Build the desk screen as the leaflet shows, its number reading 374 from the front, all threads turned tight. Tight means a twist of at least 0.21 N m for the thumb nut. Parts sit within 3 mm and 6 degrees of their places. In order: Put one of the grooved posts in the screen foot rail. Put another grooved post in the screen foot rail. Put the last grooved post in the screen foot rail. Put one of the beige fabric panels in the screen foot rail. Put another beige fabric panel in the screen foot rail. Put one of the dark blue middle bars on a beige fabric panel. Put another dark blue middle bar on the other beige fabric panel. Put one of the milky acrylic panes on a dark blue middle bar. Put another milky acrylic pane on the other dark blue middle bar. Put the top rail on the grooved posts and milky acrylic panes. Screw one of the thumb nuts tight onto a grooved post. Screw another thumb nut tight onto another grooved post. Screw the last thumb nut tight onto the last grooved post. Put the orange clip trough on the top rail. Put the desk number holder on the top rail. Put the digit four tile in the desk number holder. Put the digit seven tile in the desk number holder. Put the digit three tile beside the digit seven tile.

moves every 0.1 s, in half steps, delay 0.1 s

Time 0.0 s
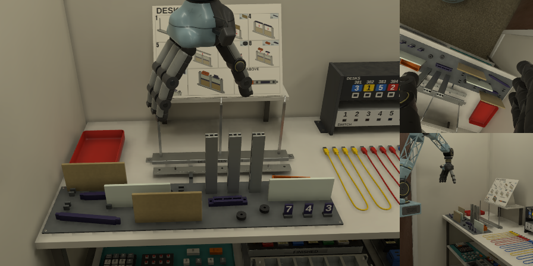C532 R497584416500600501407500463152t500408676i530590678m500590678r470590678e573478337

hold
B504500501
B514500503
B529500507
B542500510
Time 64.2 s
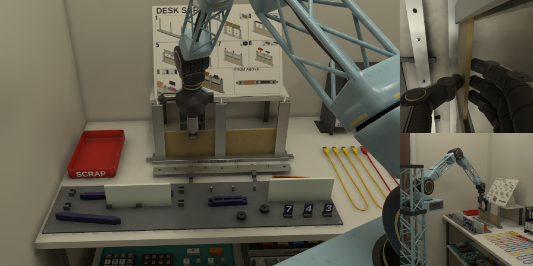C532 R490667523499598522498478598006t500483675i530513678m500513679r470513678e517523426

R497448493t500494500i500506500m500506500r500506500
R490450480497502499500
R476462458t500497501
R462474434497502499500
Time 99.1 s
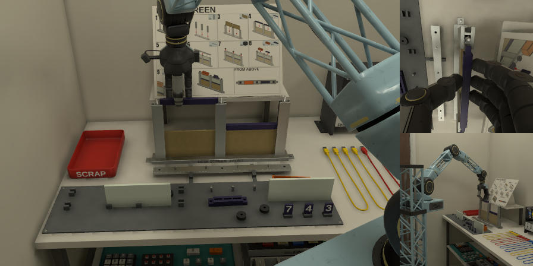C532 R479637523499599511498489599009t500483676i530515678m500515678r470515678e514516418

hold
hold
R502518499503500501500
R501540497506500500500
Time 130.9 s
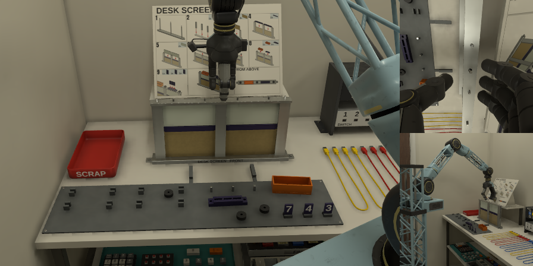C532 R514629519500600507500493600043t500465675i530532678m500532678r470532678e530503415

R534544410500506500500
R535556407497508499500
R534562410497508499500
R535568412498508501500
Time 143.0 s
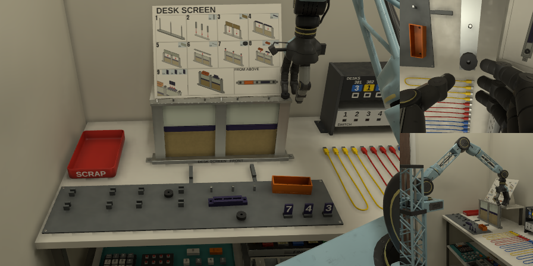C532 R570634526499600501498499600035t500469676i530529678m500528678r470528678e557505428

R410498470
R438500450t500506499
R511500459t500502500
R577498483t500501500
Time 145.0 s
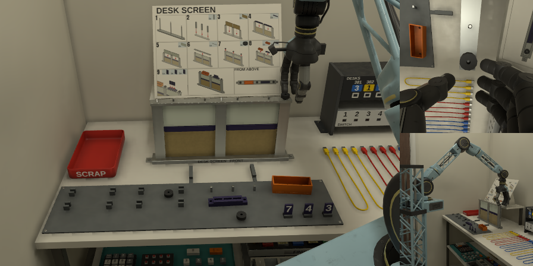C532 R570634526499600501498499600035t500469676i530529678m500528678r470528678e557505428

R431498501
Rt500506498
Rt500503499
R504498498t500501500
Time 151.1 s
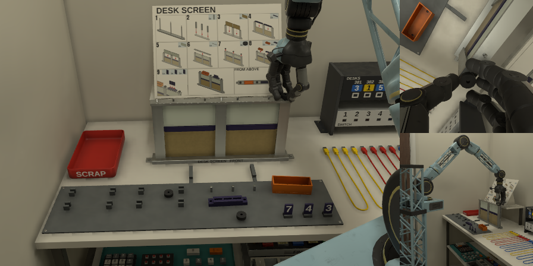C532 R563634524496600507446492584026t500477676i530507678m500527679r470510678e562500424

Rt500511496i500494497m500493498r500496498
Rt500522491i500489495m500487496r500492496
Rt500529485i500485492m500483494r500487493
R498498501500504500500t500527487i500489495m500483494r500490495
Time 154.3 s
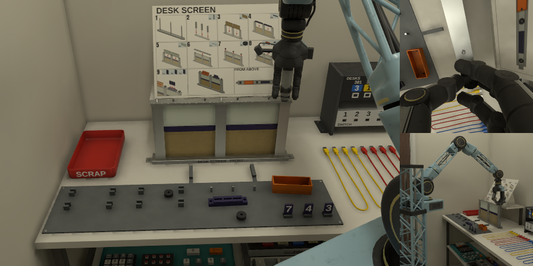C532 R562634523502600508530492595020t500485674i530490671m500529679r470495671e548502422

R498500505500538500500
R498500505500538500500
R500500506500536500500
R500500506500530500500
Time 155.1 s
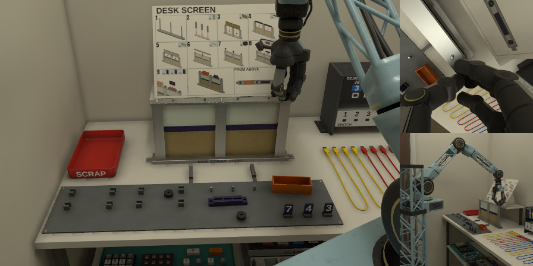C532 R561634523504600506562493578020t500485674i530490671m500529679r470495671e542505423

hold
Rt500519491m500472490r500499500
hold
hold
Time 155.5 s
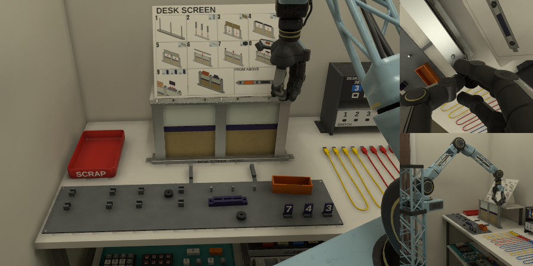C532 R561634523504600506559493581020t500486674i530490671m500529679r470494671e542504422

Rt500510496m500485496
R501498502t500501500m500499500r500501500
Rt500499500i500501500m500501500
R501494502r500502500
R501478502500500500500t500500499i500502500m500501499r500502500
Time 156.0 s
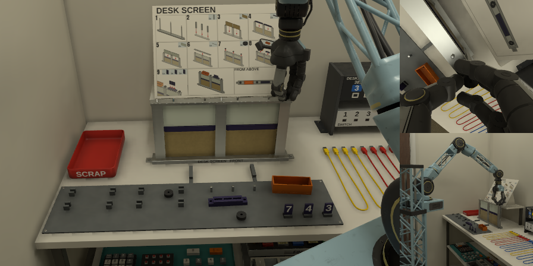C532 R562634523504600506559493580024t500483675i530490671m500531679r470495671e542504422

R500458500500496500500t500500499i500502500m500501500r500503500
R500438496500484500500t500496500i500506501m500505500r500506501
R500426494500472500500t500490501i500518505m500507500r500518504
R498420490500466500500t500486502i500525506m500509500r500526506
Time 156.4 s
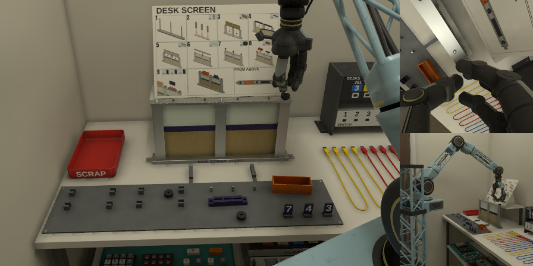C532 R562625523503600507553493585028t500482674i530494671m500533679r470499672e544501419

R495418483500464500500t500484501i500528505m500510499r500527505
R494422470497462499500t500488501i500522503m500507499r500520503
R492428456497462499500t500493500i500518501m500503499r500512501
R486450441498462501500t500498500i500511501m500499500r500506501
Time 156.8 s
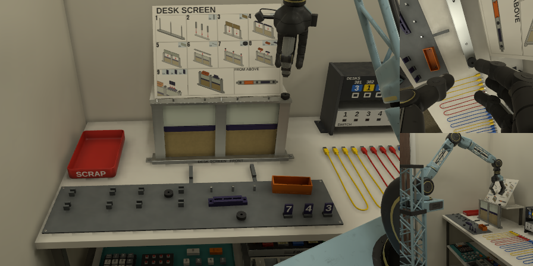C532 R560606517502600507525493597054t500466676i530526677m500543678r470529678e550489407

R482472425500462500500m500498500
R480498420499462498500m500497500
R478518420497462499500m500497500r500501500
R479534424497462499500m500497500
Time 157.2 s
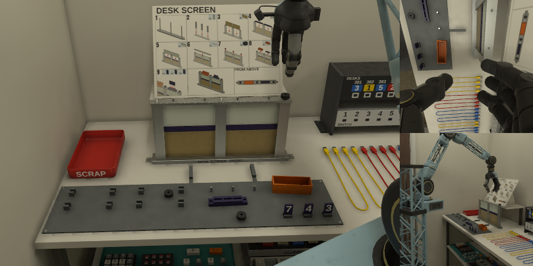C532 R557604503501600508501492600052t500465676i530531678m500541678r470531678e553482397

R479542429498462501500m500497500
R478548431498464501500i500501500m500497500
R475552435497464499500m500497500
R476556438497462499500m500496500
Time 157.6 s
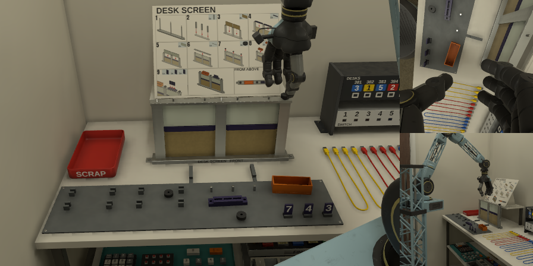C532 R552613488499600507474493596049t500465676i530532678m500538678r470532678e556478389

R475558441498462501500
R476560443500462500500m500496500
R478562446500462500500m500497500
R476564447498462501500
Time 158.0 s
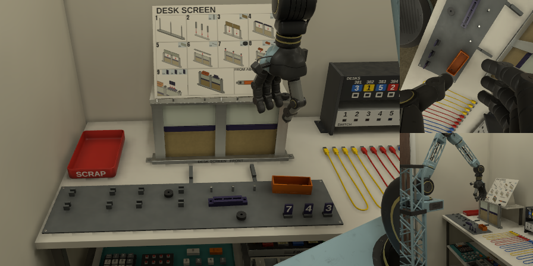C532 R547626476498600506448494585045t500465676i530532678m500534678r470532678e556477388

R475564450498464501500
R472566453500464500500
R472566453500462500500
R471568456498462501500
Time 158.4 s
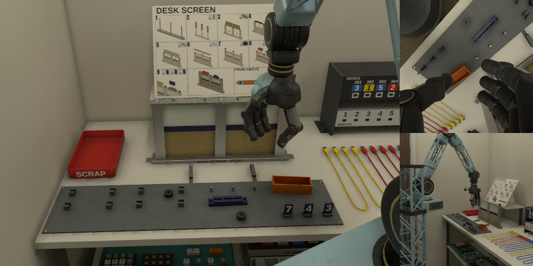C532 R541639466497600505427494568044t500465676i530532678m500533678r470532678e556479391

R470570460498462501500
R468570464500462500500
R468570464500462500500
R466572466500462500500
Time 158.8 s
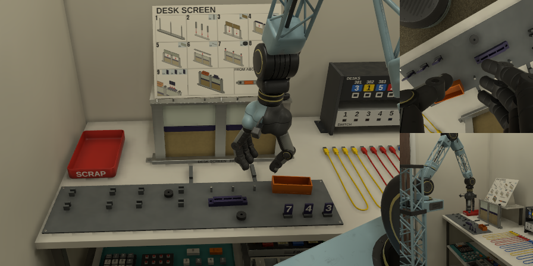C532 R535654457496600504411495545044t500465676i530532678m500533678r470532678e553484400

R465574473500462500500
R463574479498464501500
R464572482498464501500
R470568486500466500500
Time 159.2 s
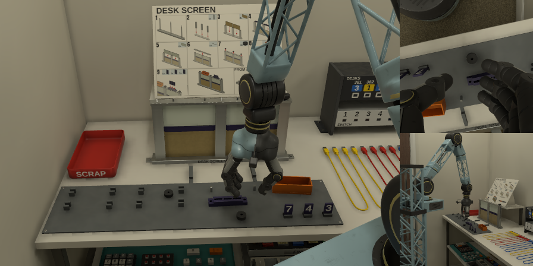C532 R526672452496600501401496517044t500465676i530532678m500533678r470532678e547495414

R476562490501470502500
R484546494501478502500
R494530496501486502500
R498514496500492500500
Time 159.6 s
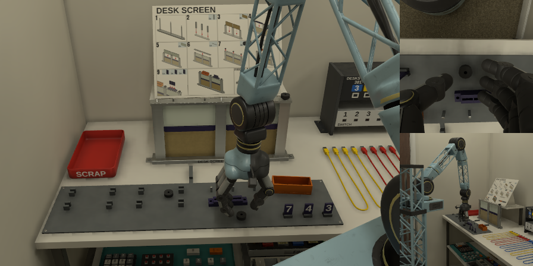C532 R523682450496600501400496500044t500465676i530532678m500533678r470532678e544502420

hold
R500500500
hold
hold
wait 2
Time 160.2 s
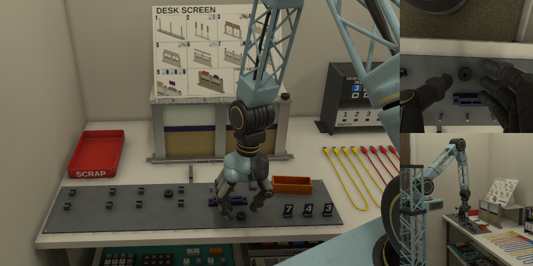C532 R523683450496600501400496498044t500465676i530532678m500533678r470532678e543503422

R503500501
hold
hold
hold
R498514501t500501500i500499500m500498500r500498500
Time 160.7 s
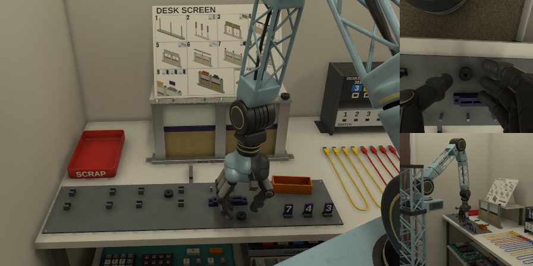C532 R523683450496600501400496498044t500465676i530532678m500533678r470532678e544503422

R498528501i500501500m500499500r500499500
R498534501t500507498i500497499m500496499r500496499
R499528498t500501500i500499500m500499500r500499500
Ri500500501
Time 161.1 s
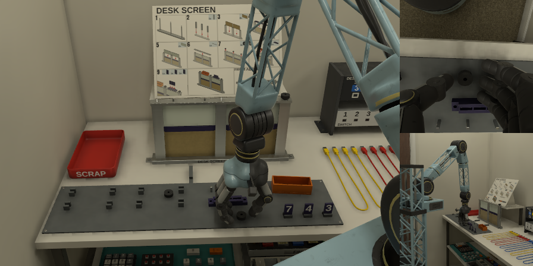C532 R523689450496600501400496498038t500469675i530531677m500530678r470530678e541508426

R500504500t500508498i500496499m500495499r500495499
R500502500t500517495i500491498m500490498r500490498
Rt500521493i500488497m500488497r500489497
Rt500513496m500492498r500492498
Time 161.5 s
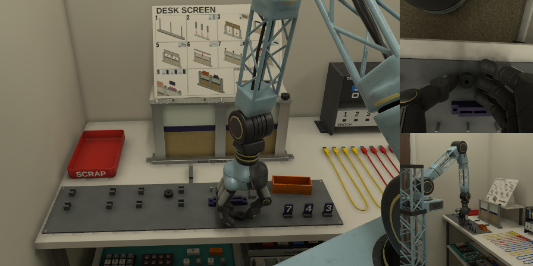C532 R523689450496600501400496498024t500477673i530526677m500525677r470524677e541508426

Rt500503500i500497500m500493499r500497500
R500498500t500499502i500501501r500501501
R500486500i500501501r500501501
R500472500501504502500t500502501r500500501
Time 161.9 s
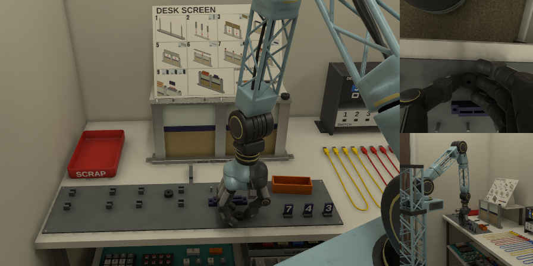C532 R523689450496600501400496498023t500478673i530521676m500526678r470520676e541508426

R500452500501512502500t500504499i500499500
R500436500500520500500t500506498r500498500e507450449
R494418502500528500500t500506498i500498500m500493499e504438431
R488406507501532502500
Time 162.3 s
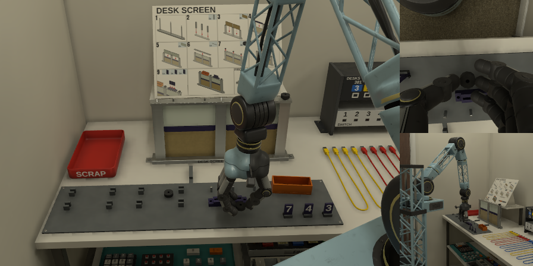C532 R522676450495600502401495511023t500478674i530520676m500524678r470519677e544498416

R484398513501536502500
R478400520500538500500m500492498r500499500
R464404528500538500500
R454412536500536500500r500499500
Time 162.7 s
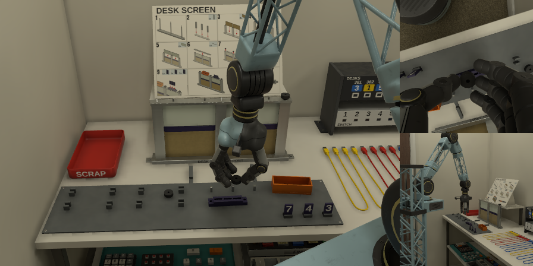C532 R518657453495600504406494534022t500479674i530519676m500525678r470518676e545488403

R446422546501536502500t500506499i500499500
R438432554501538502500
R430446562500538500500
R427456565502536499500m500491498r500499500
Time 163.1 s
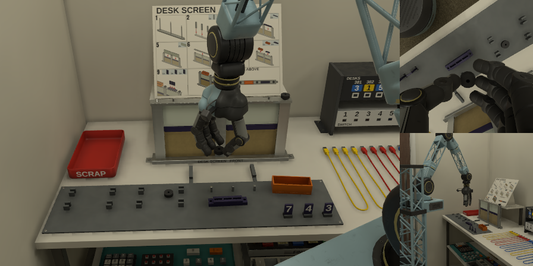C532 R505640464495600506421492561022t500479675i530519676m500525678r470517676e539484392

R425466570503536501500t500506498i500499500
R426470572503538501500
R428476576501538502500
R426478578503538501500e441538520
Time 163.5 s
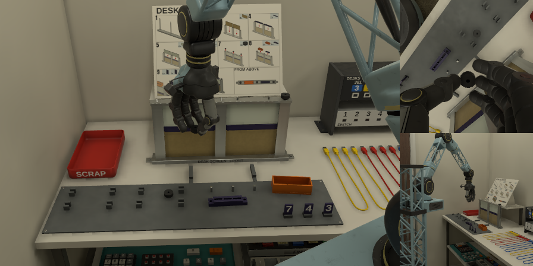C532 R491634477496600507438492578022t500479675i530518676m500525679r470517676e531487393

R430482581503536503500e440544523
R430484581503536503500
R433486584503538503500
R437488587503538501500
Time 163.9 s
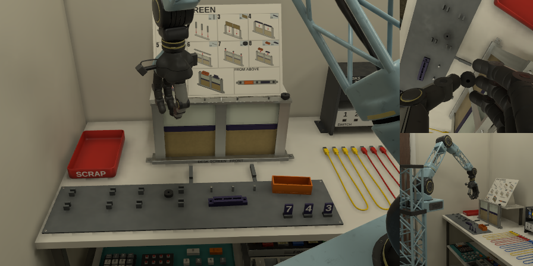C532 R476630494497600509461490592022t500479675i530518676m500525679r470517676e519497398

R446494590503536501500
R452500587503534503500
R466504579503530503500
R475506565502524504500
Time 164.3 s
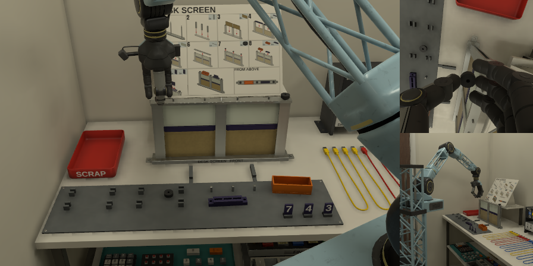C532 R465628512499599510486489598022t500479675i530518676m500525679r470517676e509511407

R488510548501516502500
R496510532503510501500
R498506516503506501500
hold
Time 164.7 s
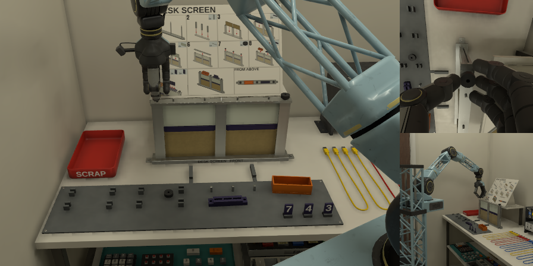C532 R462630522499599511498489599022t500479675i530518676m500525679r470517676e505521415

R500500500
hold
hold
hold
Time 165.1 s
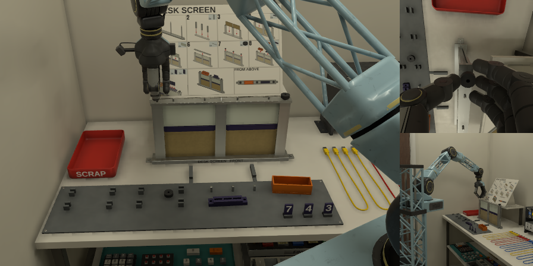C532 R462630522499599511498488599022t500479675i530518676m500525679r470517676e505521415

R502502499
R504502498
R504504498
R501508497
R499510498
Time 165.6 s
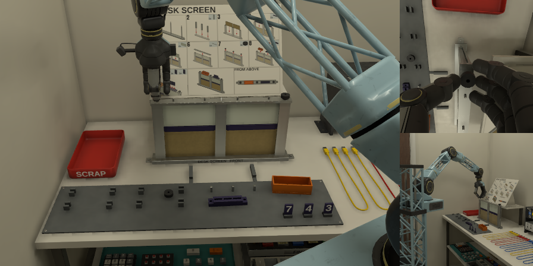C532 R463631522499599512498488599022t500479675i530518676m500525679r470517676e505520414

R500510500
R500508500
hold
Rm500489497r500499500
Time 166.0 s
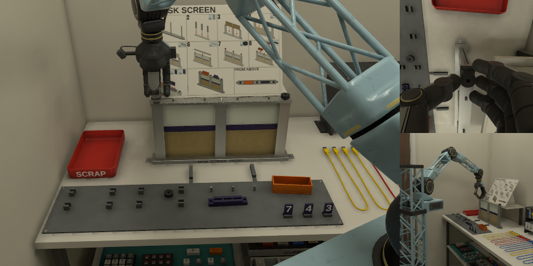C532 R463633521499599511498489599022t500479675i530518676m500525679r470517676e505521415

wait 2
Rt500503499m500494498
R498502501t500501500m500499500r500501500
R488504503496500500500t500499500i500501500m500501500
R476504504491500499500r500502500
R462506507487500499500t500499500i500502500m500501500r500502500
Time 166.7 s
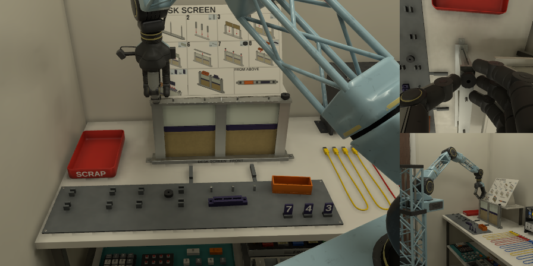C532 R461633521499600509498491600024t500479675i530518676m500527679r470516676e504524417

R458504504485500500500t500499500i500502500m500502500r500503500
R459502489489500500500t500494500i500506500m500505499r500506500
R466502471t500493500i500507501m500503499r500508500
R517500473t500493501i500507501m500501499r500507500
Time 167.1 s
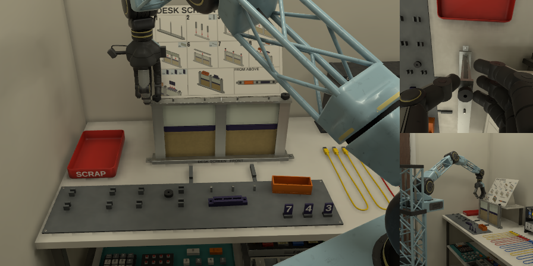C532 R454634522500600501498499600027t500477675i530520676m500528679r470524677e503531421

R575498488t500495501
R617500499i500503501m500499500
R611498506r500494500e540456498
R550500527m500492498
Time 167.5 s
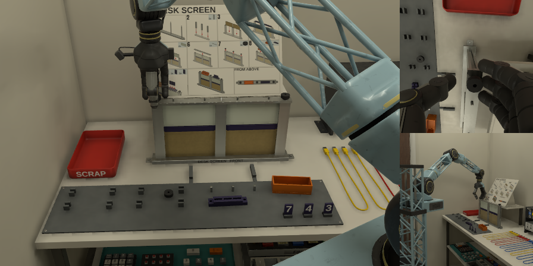C532 R465634519499600502497498600041t500471676i530527677m500535679r470532678e507523418

R483500548m500497499
R424502542m500499500
R402502510t500499500r500499500
R408498471
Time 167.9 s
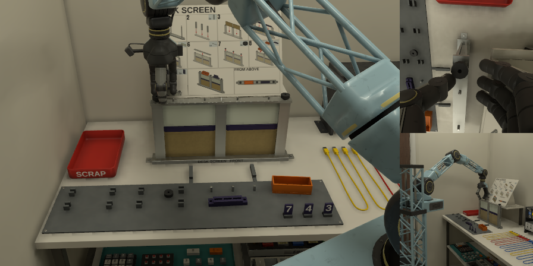C532 R463634526500600500498500600041t500464677i530529678m500528678r470529678e505532424

R438500450t500506499
R513500458t500502500
R577496483
R617500499r500493498
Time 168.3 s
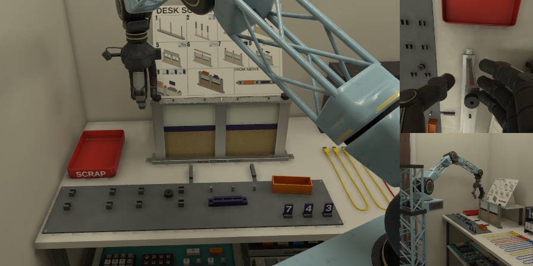C532 R453634519500600502497498600036t500469676i530528678m500528678r470535679e502529419

R608500505r500493498
R548498526m500493498r500498500
R484500550m500498499
R424502542
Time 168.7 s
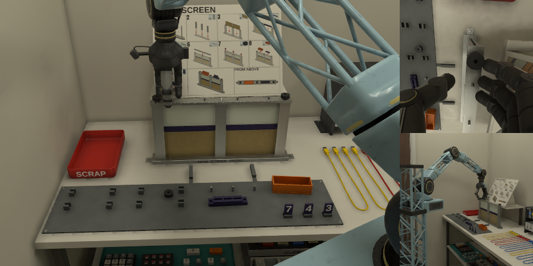C532 R471633522499600502498498600036t500469676i530530678m500528678r470528678e509525422

R405504511e456566514
R410498470
R438502450t500506499
R511500459t500502499
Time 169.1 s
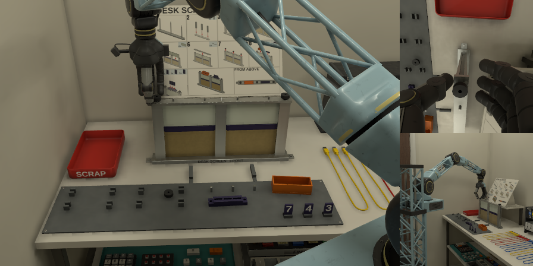C532 R453634522500600501498499600037t500468676i530529678m500528678r470528678e502532420

R578494485
R617500499r500493498
R610498504r500493498
R550498527m500493499r500498499
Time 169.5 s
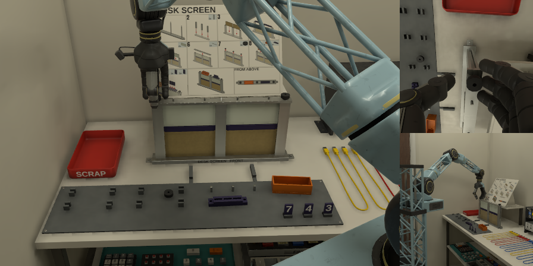C532 R465634519499600502497498600042t500469676i530528678m500535679r470530679e507523418

R484500550m500498500
R424504542r500501500
R402504510
R410498470
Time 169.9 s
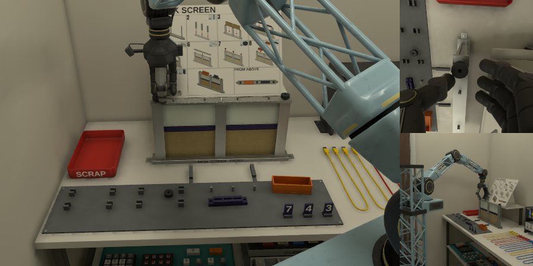C532 R463634526500600500498500600041t500464676i530529678m500528678r470528678e506532424

R438500450t500506499
R511500459t500502500e494458466
R577494483e524444479
R617500499r500493499e543444495
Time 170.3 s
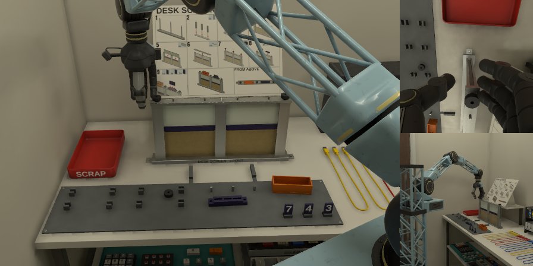C532 R453634519500600502497498600036t500469676i530528678m500528678r470535679e502529419

R611498506r500492499e545456503
R551500529m500491498r500498500e522504521
R484500550m500497500e495554539
R424502542m500499500e473572533
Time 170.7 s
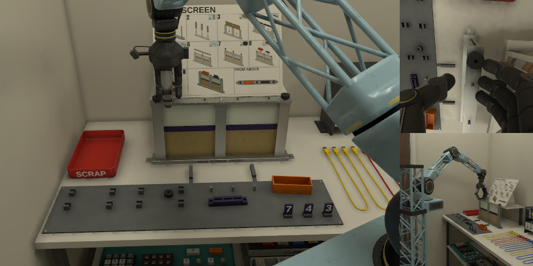C532 R472634521499600502498498600036t500469676i530532679m500529678r470528678e510522420

R402502510m500501500e462562514
R410498470e462524486
R440502449t500506499e470486465
R513500458t500502500
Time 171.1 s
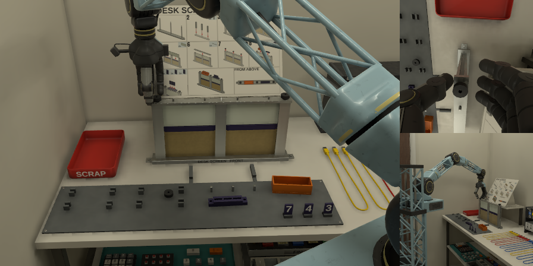C532 R455634523500600501498499600038t500467676i530529678m500528678r470528678e503533422

R577494483t500501500
R615500500r500492498
R609500507m500498500
R550500527m500492499r500498500
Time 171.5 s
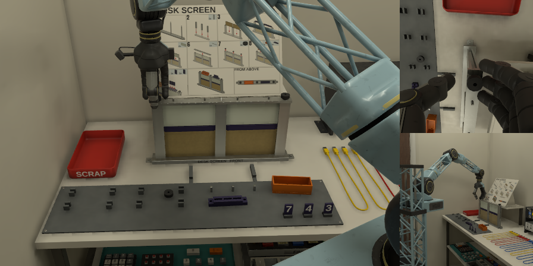C532 R467634519499600502497498600040t500469676i530532679m500533679r470529678e509521418

R486500549m500497500
R424502542m500499500
R403502512
R410498470
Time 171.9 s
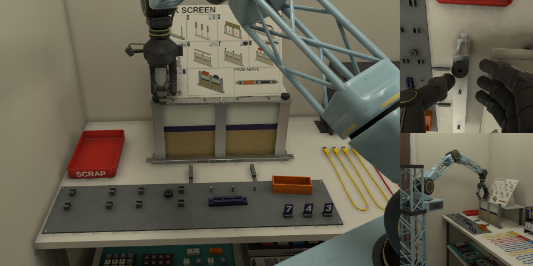C532 R465634526500600501498499600038t500467676i530529678m500528678r470528678e507530424

R440502449t500506499
R510500457t500502499
R576494484e525446481
R617500499e541446494
